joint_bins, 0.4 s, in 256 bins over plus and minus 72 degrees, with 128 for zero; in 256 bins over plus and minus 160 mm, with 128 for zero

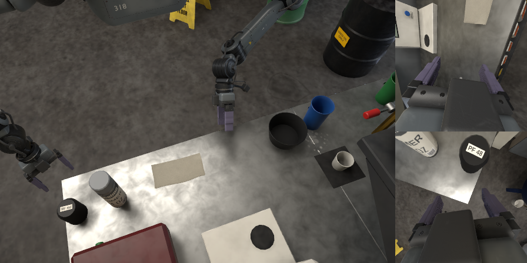R joints 49 89 -87 110 -34 -8 73, 369 -453 119, 29 17 -94, 50 -87 0, 94. L joints 7 58 -69 127 25 -48 -37, 371 170 121, 68 -21 -70, -71 4 -70, 94. Torso joints 640. Base. Camera 848 -74 1016, -47 13 -87, 32 95 -3

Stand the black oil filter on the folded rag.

132 113 134 113 120 124 141 255 128 128 128 128 128 128 128 255 128 128 128 128
